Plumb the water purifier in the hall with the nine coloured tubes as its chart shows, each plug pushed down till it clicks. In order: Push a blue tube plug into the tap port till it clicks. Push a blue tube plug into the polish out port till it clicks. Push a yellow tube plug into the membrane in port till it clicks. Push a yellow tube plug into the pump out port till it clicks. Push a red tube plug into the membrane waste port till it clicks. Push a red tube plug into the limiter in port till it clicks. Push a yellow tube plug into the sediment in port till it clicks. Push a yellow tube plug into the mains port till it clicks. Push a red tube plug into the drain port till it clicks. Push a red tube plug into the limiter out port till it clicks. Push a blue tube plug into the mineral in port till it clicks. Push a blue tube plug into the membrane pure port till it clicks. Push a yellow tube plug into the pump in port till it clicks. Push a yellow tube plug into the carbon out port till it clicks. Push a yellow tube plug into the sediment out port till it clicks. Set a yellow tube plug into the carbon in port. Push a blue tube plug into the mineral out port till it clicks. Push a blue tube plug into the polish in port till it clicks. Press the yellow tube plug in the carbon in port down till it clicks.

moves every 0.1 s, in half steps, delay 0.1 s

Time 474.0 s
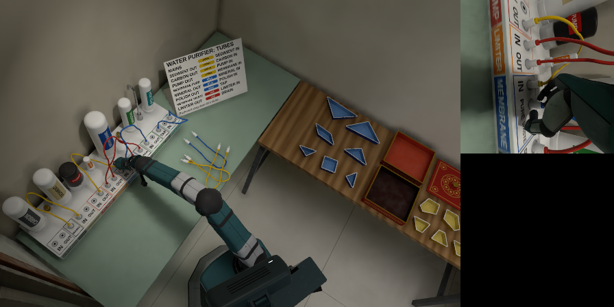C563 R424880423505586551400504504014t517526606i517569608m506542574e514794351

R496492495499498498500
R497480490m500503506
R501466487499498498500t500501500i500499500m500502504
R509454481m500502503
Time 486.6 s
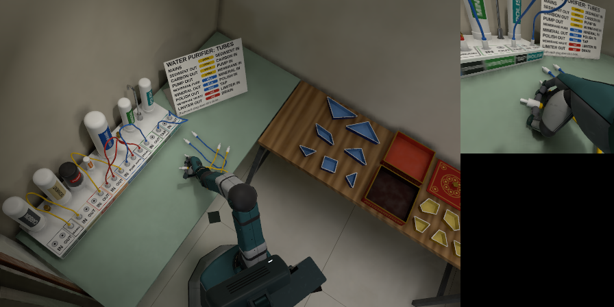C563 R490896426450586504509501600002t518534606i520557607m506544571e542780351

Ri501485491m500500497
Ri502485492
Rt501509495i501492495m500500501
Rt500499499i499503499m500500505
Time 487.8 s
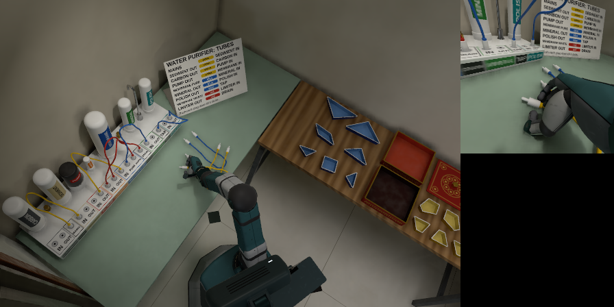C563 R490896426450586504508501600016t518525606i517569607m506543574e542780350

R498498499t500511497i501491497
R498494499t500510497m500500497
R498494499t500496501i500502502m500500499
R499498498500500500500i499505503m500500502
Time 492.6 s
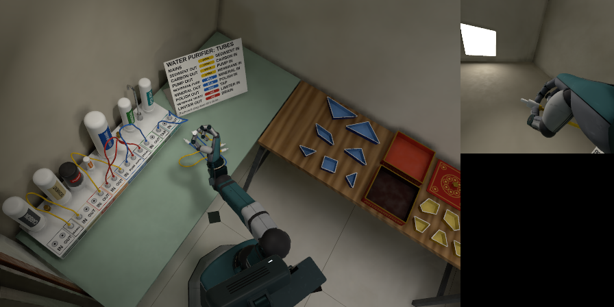C563 R496771408415459532552441562002t518534607i519557608m506545563e565769310

R432482474
hold
Ri502486491
R496502499500498500500t502512493i502489494m500500499
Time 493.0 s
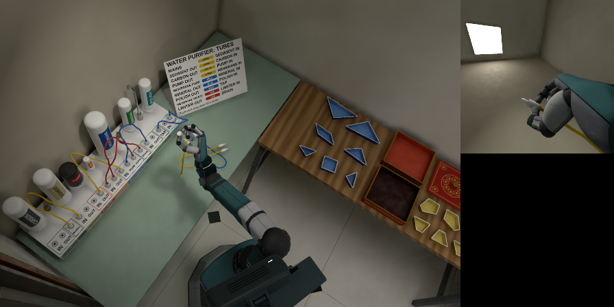C563 R485767404412459524545441567003t518534607i519557608m506545563e565769310

R496502499t501508495i500493496
Rt501507495
hold
Ri501494497
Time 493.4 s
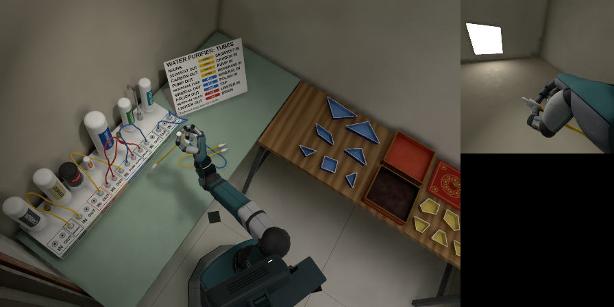C563 R485768403412459523545441567003t518534606i518557608m506545562e565769311

hold
hold
hold
hold
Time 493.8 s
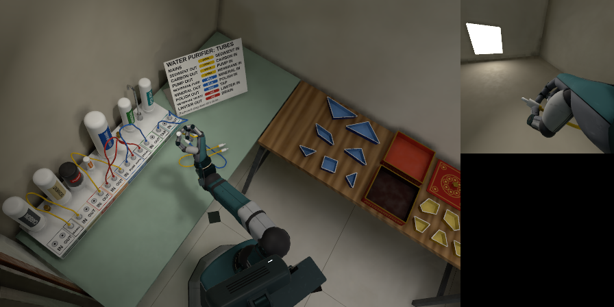C563 R485768403412459523545441567003t518534606i519557608m506545562e565769311

hold
hold
hold
hold
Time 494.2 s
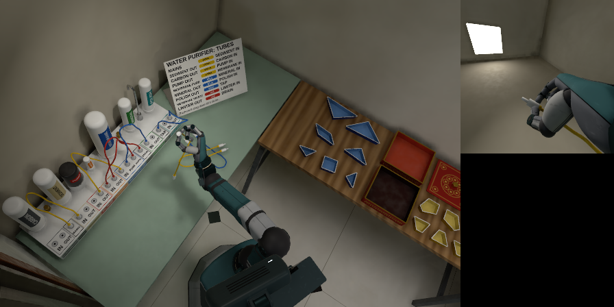C563 R485768403412459523545441567003t518534606i519558608m506545562e565769311

hold
hold
hold
hold
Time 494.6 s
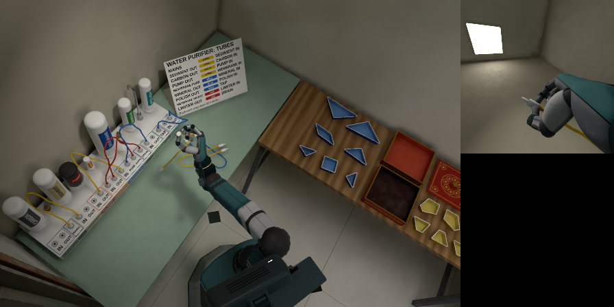C563 R485768403412459523545441567003t518534606i519558608m506545562e565769311

hold
hold
hold
hold
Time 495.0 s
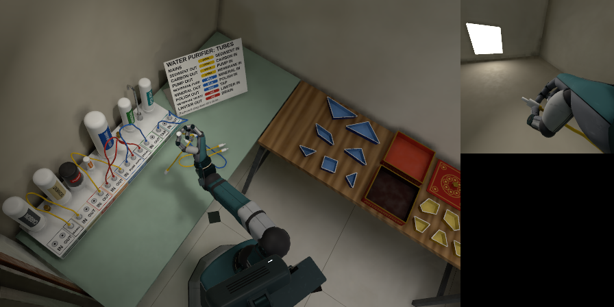C563 R485768403412459523545441567003t518534606i519558608m506545562e565769311

hold
hold
hold
hold
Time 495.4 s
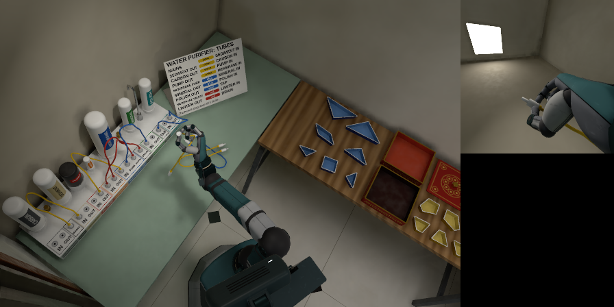C563 R485768403412459523545441567003t518534606i519558609m506545562e565769311

hold
Rt501507497i501492496m500500501
hold
hold
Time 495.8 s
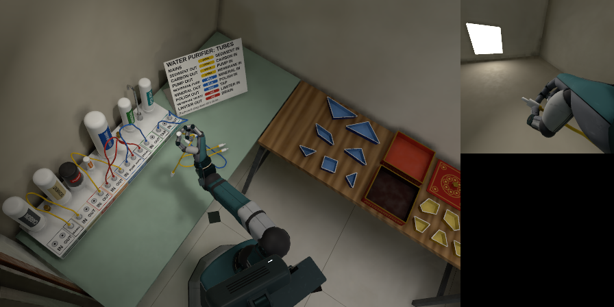C563 R485768403412459523545441567003t518534606i518558609m506545562e565769311

hold
hold
hold
hold
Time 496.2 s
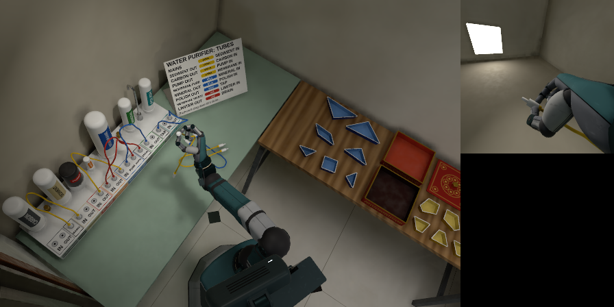C563 R485768403412459523545441567003t518534606i518558609m506545563e565769311

hold
hold
hold
hold
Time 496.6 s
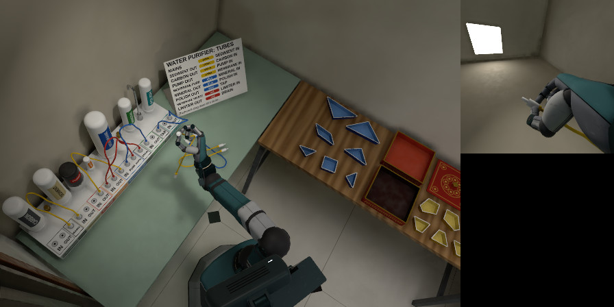C563 R485768403412459523545441567003t518534606i518558608m506545563e565769311

hold
hold
hold
hold
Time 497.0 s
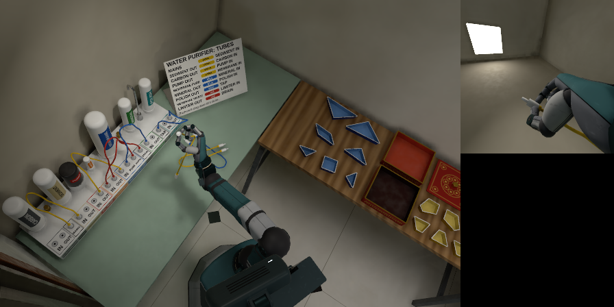C563 R485768403412459523545441567003t518534606i518558608m506545563e565769311

hold
hold
hold
R449500469500486500500
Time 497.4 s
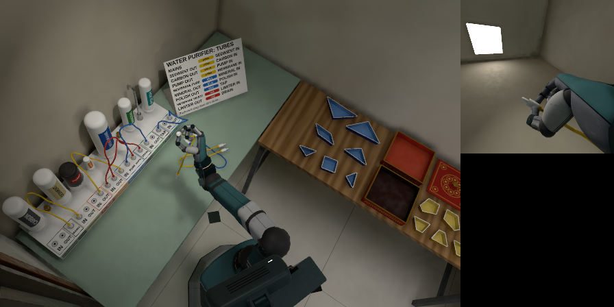C563 R485768403412459523545441567003t518534606i518558608m506545563e565769311

R397500438500472500500
R377500419500466500500t500508496i502491495
R381500405502466499500t500510495i502490494
R391504394502466499500t500511494i502488493
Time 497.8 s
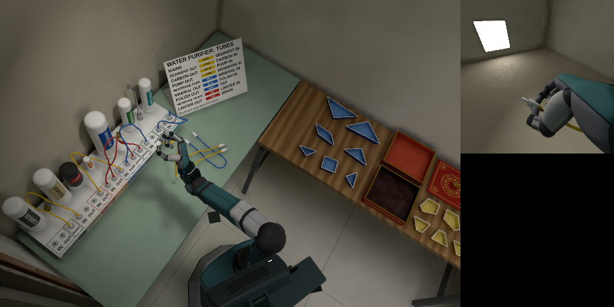C563 R465768391409459506531441575003t518534606i519558608m506545563e562769314

R397510386501466498500t501513493i503487492
R405520379503468497500t501515491i503485490
R419532376507474496500t502516490i504484489
R438566387514486492500
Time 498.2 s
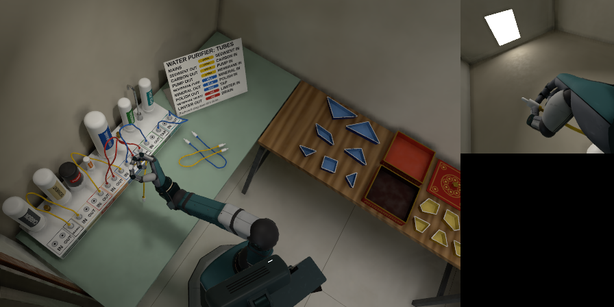C563 R445771367410460485513440579003t518534606i518558608m506545563e556769317

R458598406523502487500
R472606437530516483500
R476594467536528479500
R473576491540534478500
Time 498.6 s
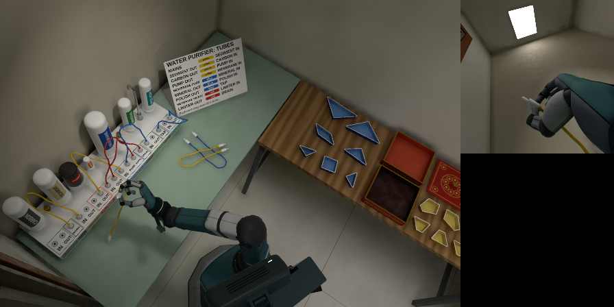C563 R437790352405473484510426566003t519534606i518557608m506545563e547770319

R464562506541536476500
R456552515540538474500t500512493i503487492
R456548519542538473500t500508496i502491495m500500499
R461546517542536473500t499507496i501492495
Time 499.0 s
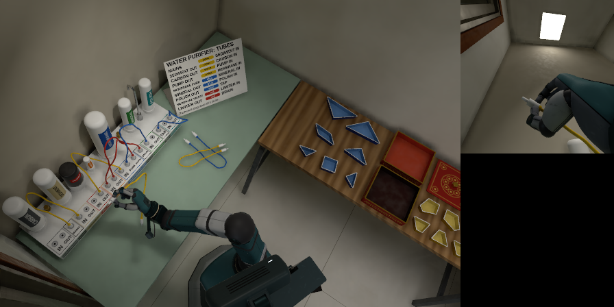C563 R428805356401494509509406534003t519534606i518558608m506545563e536773323

R468548513541534469500
R476546509541532468500
R481544506541530468500i502491495m500500501
R483544505542528465500t500509495i502490494
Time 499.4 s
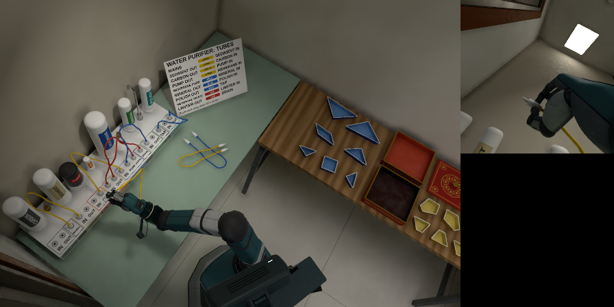C563 R422814359405508530494400507003t518534606i518558608m506545562e533775324

R484544502541526463500t500511494i502488493
R484542502541522463500t500509495i502490494
R484544502541520461500t500511494i502488493
R485548504542518459500t501513493i503487492
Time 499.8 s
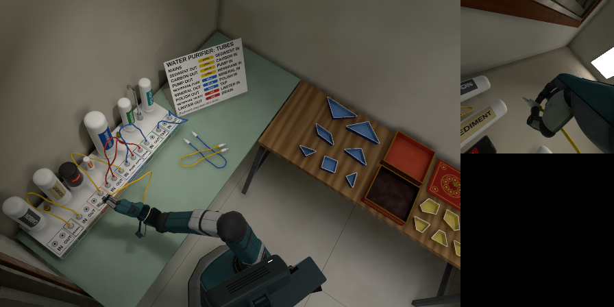C563 R419826361418521553463410478003t518534606i518557608m506545563e532775323

R487550504542516457500t501514492i503486491
R485554504542512457500t501516491i504484490
R485558504539508455500
R485564504538506452500
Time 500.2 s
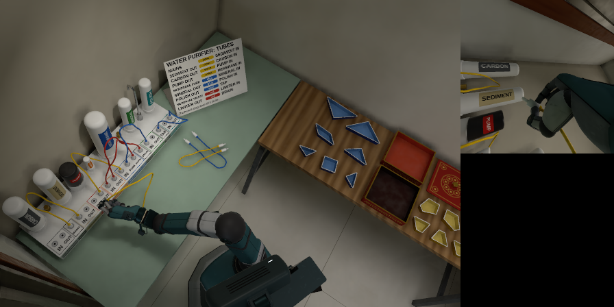C563 R416836362430525566438432460003t518534606i518557608m506545563e531775323

R487570504537502448500
R487576506536500446500
R482576509533496449500
R466572518527496457500
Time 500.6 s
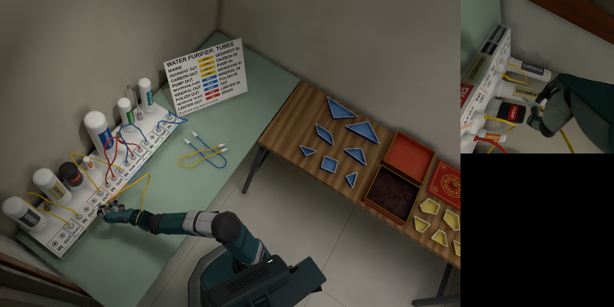C563 R414852364441530575419473448003t518534607i518557608m506545563e528777324

R448566529522496467500
R429556543515498479500
R419544550509502489500
R428540546
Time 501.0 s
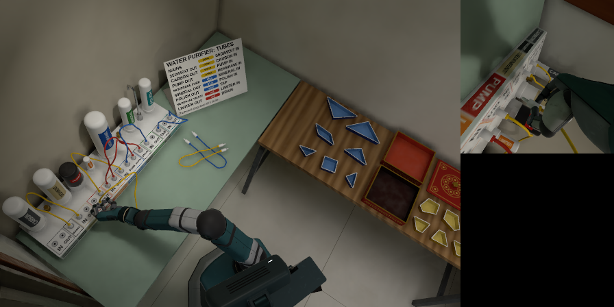C563 R402865372447531579417498444003t518534607i518557608m506545563e516784328

R445538534
R470524517
hold
Rt500514491i503486490
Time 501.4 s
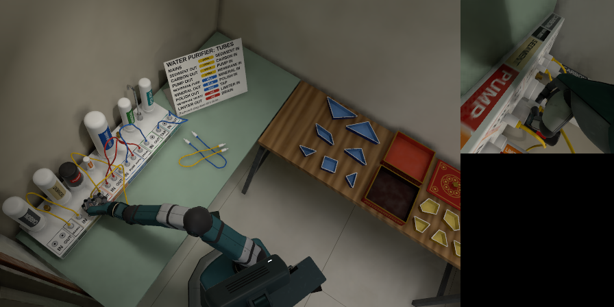C563 R392872378448531580416500445003t518534607i518557608m506545563e506793332

R499498498500500500500t500510494i502490493m500500499
R500500500t500507496i502493495
hold
hold
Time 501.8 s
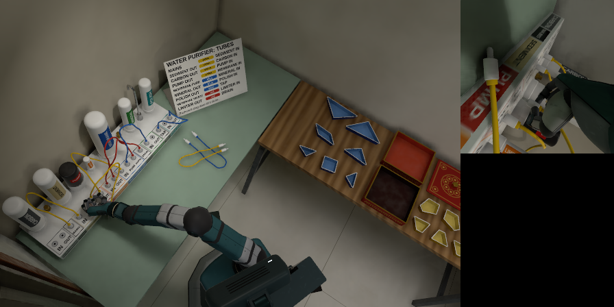C563 R392872378448531580416500445003t518534606i519558608m506545562e506793332

Ri501492496
hold
hold
hold
